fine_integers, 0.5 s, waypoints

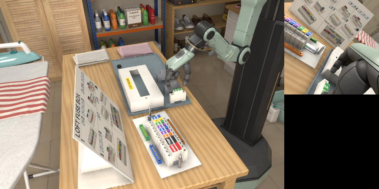R 538 -31 116, 2 0 -100, 93 -37 2, 35, tips 19 19 149, 20 93 150, 8 53 90, -13 48 79. Base. Camera 1196 627 735, -46 -66 -59, -80 60 -5
53819,-3087,11557,25902,17623,220,3481,1923,1901,14869,1982,9303,14985,824,5282,8971,-1340,4838,7925,0,0,0

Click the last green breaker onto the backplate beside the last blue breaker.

52570,-3628,11050,25966,17598,58,3571,1907,1905,14872,1981,9284,14983,826,5283,8983,-1341,4831,7927,-3,5,-5
